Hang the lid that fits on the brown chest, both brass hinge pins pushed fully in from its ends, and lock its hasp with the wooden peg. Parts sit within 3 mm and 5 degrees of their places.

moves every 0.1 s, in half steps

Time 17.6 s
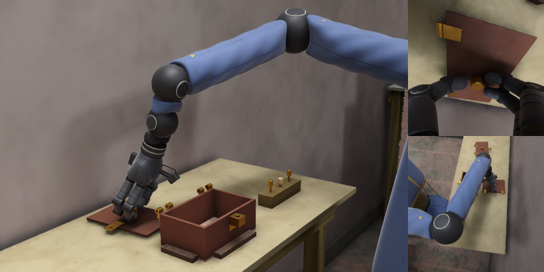C516 R451639560466593514461500408030t500473659i515525660m485525660e561530612

Rt500503500i500495500m500495500
Ri500495500m500495500
Rt500503500i500495500m500495500
Rt500504500i500495500m500495500
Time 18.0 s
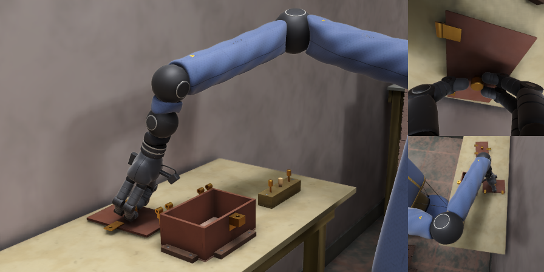C516 R451639560466593514461500408022t500476659i515520660m485520660e561530612

Rt500504500i500495500m500495500
Rt500504500i500495500m500501500
Rt500499500i500495500
Rt500504497i500497498m500496498
R500498498t500508495i500494496m500492497
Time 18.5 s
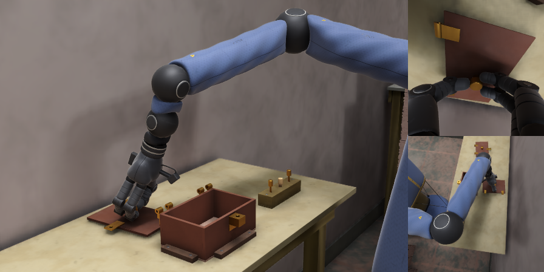C516 R451638560466593514461500408017t500477659i515516661m485519660e561530612

Rt500506497i500497498m500494498
R500496498t500506497i500496498m500495498
R500490498t500507496i500495497m500494497
R500480498t500508496e501486496
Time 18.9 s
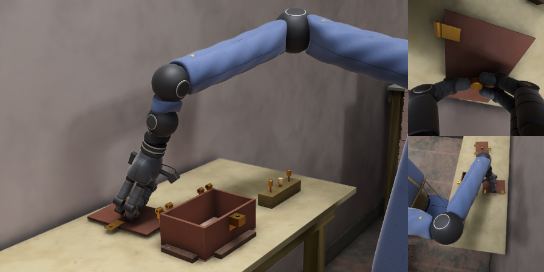C516 R451638560466593514461500408015t500479658i515516660m485517660e561530612

R501450496t500509496i500493497m500492497
R501420496t500509496
R500404498t500510495i500492496m500491496
R500404498t500511494i500491495m500490495e512448491
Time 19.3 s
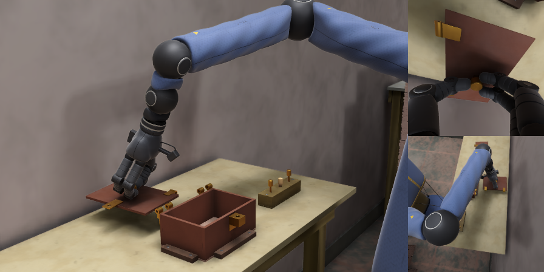C516 R451621560465593514461500408014t500479658i515515660m485517660e564521611

R500404498t500512494i500490495m500489495e514440485
R501412496e516420473
R501444496e512438476
hold
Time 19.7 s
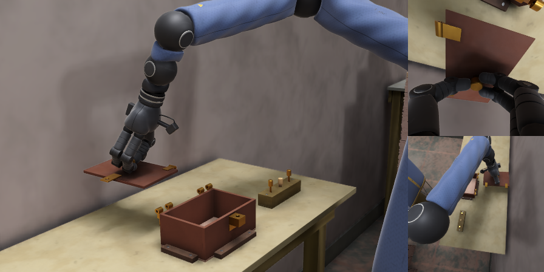C516 R451607559465593514461500408013t500480658i515515659m485517660e567506607

hold
R498498500
hold
hold
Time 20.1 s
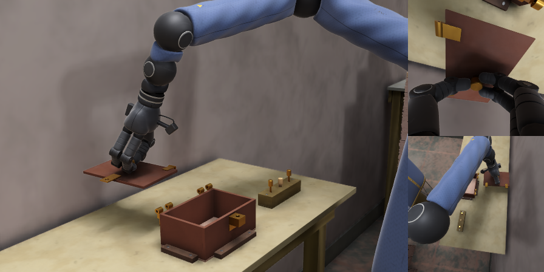C516 R451607560466593514461500408013t500480658i515515659m485517660e567506607

hold
hold
R500498498
B496505495
B490513486
